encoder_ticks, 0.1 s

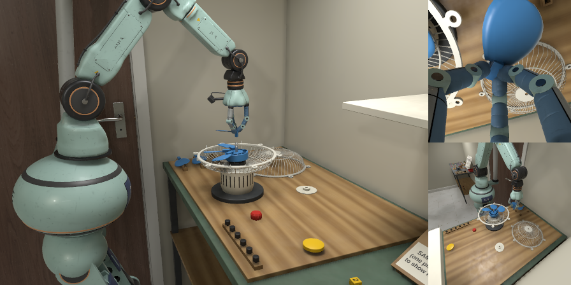R joints -7 28 99 2 46 -33, 508 71 191, 3 4 -100, 78 63 5, 5, tips 0 -20 146, 6 2 147, -5 3 146. Torso joints 307. Base. Camera 18 -1115 494, 31 91 -27, 94 -33 -3
1968,2364,3177,2068,2567,1672,5,0,-20,146,6,2,147,-5,3,146,307,0,0,2048

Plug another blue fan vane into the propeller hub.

2022,2342,3180,2077,2584,1917,11,0,-6,139,-15,-9,131,15,-9,131,307,0,0,2048
